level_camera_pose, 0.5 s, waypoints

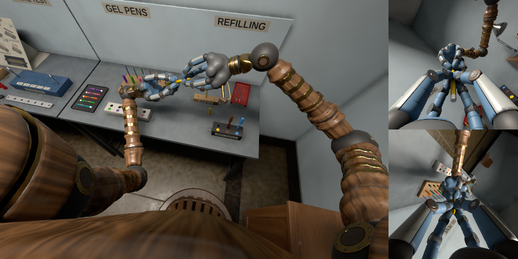R -29 449 476, -86 48 18, -42 -86 28, 5, tips 0 -12 179, 13 0 178, 0 12 178, -12 0 179. L -85 479 489, 88 -44 -18, -15 10 -98, 6, tips 0 13 179, 13 0 179, 0 -13 178, -13 0 179. Camera 772, 0 88 48, 100 0 0
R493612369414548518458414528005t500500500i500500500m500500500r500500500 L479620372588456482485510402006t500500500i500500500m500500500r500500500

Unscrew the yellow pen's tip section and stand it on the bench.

R493612369414548518452437439000t500507496i490501494m499490494r510498495 L479620372586454478451435442000t499492495i489501494m500510494r513502493
